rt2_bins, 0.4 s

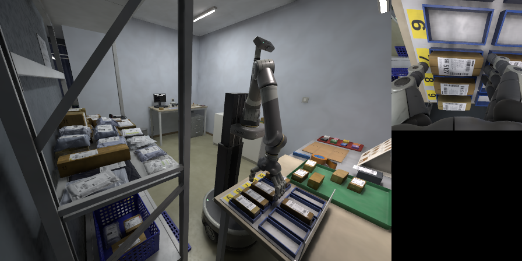R 401 -305 909, 0 0 -100, 100 2 0, 133, tips 0 -80 176, 30 77 178, 0 77 178, -30 77 179. Base. Camera 698 -1014 1434, -76 57 -31, 59 81 3

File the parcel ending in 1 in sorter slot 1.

0 128 128 142 129 128 128 31 128 128 128 128 128 128 128 128 128 128 128 128 128 128 128
